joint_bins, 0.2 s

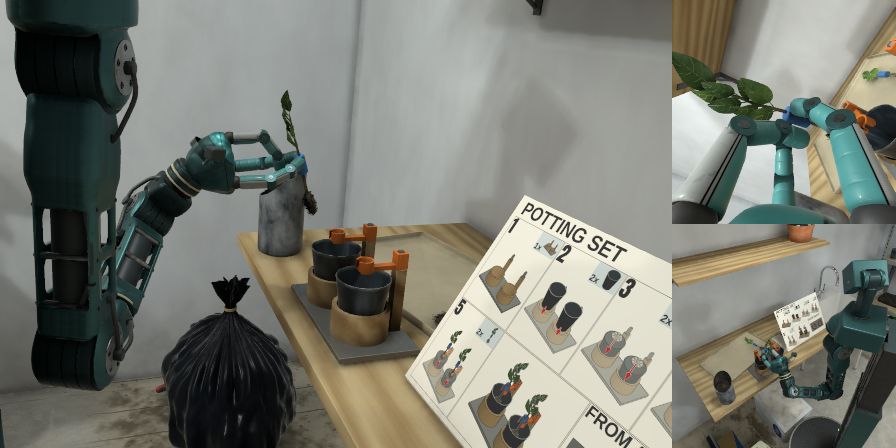R joints -41 -12 131 -132 -61 -93, 420 20 1142, 85 -50 14, 17 2 -98, 17, tips 0 18 126, 14 8 155, -14 8 155. Torso joints 651. Base. Camera -228 -717 1367, 68 66 -32, 71 -70 7

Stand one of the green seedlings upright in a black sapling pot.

133 123 121 121 128 131 5 128 128 128 128 128 128 128 128 128 128 128 128 128
